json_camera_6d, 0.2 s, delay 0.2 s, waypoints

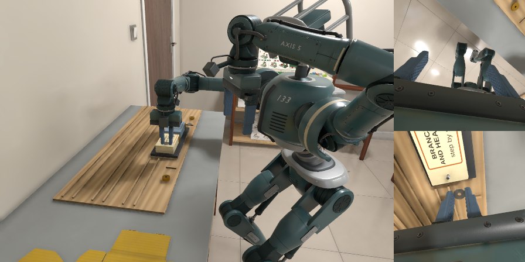R -116 38 993, -3 90 43, 99 8 -11, 21. L 100 -29 646, -2 90 43, -27 -42 86, 110. Base. Camera 560, 2 -90 -43
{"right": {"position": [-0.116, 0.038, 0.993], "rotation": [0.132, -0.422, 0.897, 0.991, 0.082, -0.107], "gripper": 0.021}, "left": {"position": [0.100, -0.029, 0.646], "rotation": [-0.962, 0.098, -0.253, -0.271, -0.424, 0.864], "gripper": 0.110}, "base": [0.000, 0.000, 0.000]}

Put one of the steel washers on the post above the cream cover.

{"right": {"position": [-0.126, 0.030, 1.024], "rotation": [0.147, -0.421, 0.895, 0.989, 0.085, -0.123], "gripper": 0.000}, "left": {"position": [0.100, -0.029, 0.645], "rotation": [-0.963, 0.098, -0.253, -0.270, -0.423, 0.865], "gripper": 0.110}, "base": [0.000, 0.000, 0.000]}
